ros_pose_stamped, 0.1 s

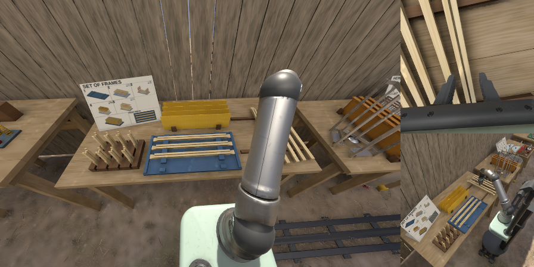R 559 -299 82, -1 1 -100, 10 99 1, 42. Base. Camera 10 145 666, 64 -4 -77, -6 -100 0
pose: {position: {x: 0.5589, y: -0.2987, z: 0.0821}, orientation: {x: -0.050, y: -0.999, z: -0.003, w: 0.004}}
gripper: {position: 0.0416}
base: {forward: 0.0000, left: 0.0000, turn_left: 0.000}

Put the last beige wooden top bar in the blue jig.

pose: {position: {x: 0.5614, y: -0.3057, z: 0.0501}, orientation: {x: -0.002, y: -1.000, z: 0.001, w: -0.001}}
